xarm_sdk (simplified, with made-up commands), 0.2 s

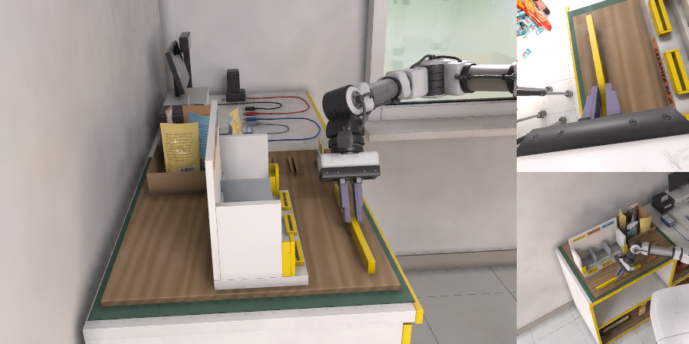R 653 264 39, -22 51 -83, 92 39 0, 11. Base. Camera 499 1170 527, 32 -86 -40, -94 -34 -3
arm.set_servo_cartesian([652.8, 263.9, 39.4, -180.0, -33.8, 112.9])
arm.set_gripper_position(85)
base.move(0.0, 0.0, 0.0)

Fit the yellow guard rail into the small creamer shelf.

arm.set_servo_cartesian([653.9, 264.8, 56.4, -180.0, -33.8, 112.9])
arm.set_gripper_position(0)
